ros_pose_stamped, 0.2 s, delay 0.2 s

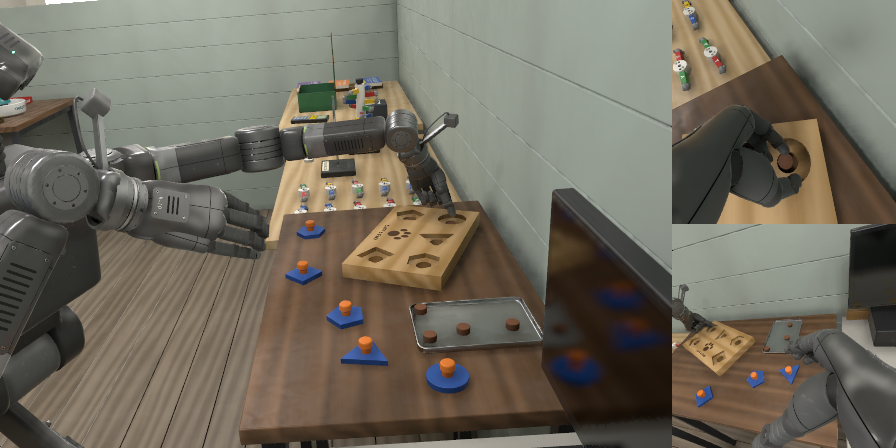R 462 -21 1096, -24 73 -64, 96 29 -2, 96, tips 15 -12 123, 21 106 124, 4 106 125, -13 107 122, -28 104 102. L 635 634 875, 49 -22 -85, 16 -93 33, 14, tips 15 -27 125, 15 -67 125, 6 -44 74, -10 -40 66, -21 -39 60. Camera 878 -621 1377, -36 85 -38, 93 35 -8
right_pose: {position: {x: 0.4617, y: -0.0208, z: 1.0960}, orientation: {x: -0.544, y: -0.723, z: -0.245, w: 0.349}}
right_gripper: {position: 0.0960}
right_thumb: {thumb_x: 0.0149, thumb_y: -0.0120, thumb_z: 0.1231}
right_index: {index_x: 0.0211, index_y: 0.1056, index_z: 0.1242}
right_middle: {middle_x: 0.0039, middle_y: 0.1063, middle_z: 0.1253}
right_ring: {ring_x: -0.0126, ring_y: 0.1067, ring_z: 0.1216}
right_little: {little_x: -0.0281, little_y: 0.1043, little_z: 0.1022}
left_pose: {position: {x: 0.6355, y: 0.6336, z: 0.8753}, orientation: {x: 0.953, y: 0.119, z: 0.237, w: 0.144}}
left_gripper: {position: 0.0137}
left_thumb: {thumb_x: 0.0152, thumb_y: -0.0267, thumb_z: 0.1246}
left_index: {index_x: 0.0153, index_y: -0.0670, index_z: 0.1253}
left_middle: {middle_x: 0.0063, middle_y: -0.0437, middle_z: 0.0741}
left_ring: {ring_x: -0.0095, ring_y: -0.0401, ring_z: 0.0660}
left_little: {little_x: -0.0214, little_y: -0.0389, little_z: 0.0596}

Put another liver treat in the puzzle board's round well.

right_pose: {position: {x: 0.4614, y: -0.0206, z: 1.0962}, orientation: {x: -0.543, y: -0.723, z: -0.246, w: 0.349}}
left_pose: {position: {x: 0.6346, y: 0.6304, z: 0.8742}, orientation: {x: 0.954, y: 0.118, z: 0.238, w: 0.142}}
left_gripper: {position: 0.0147}
left_thumb: {thumb_x: 0.0153, thumb_y: -0.0251, thumb_z: 0.1246}
left_index: {index_x: 0.0153, index_y: -0.0683, index_z: 0.1253}
left_middle: {middle_x: 0.0063, middle_y: -0.0439, middle_z: 0.0743}
left_ring: {ring_x: -0.0096, ring_y: -0.0401, ring_z: 0.0661}
left_little: {little_x: -0.0212, little_y: -0.0388, little_z: 0.0597}
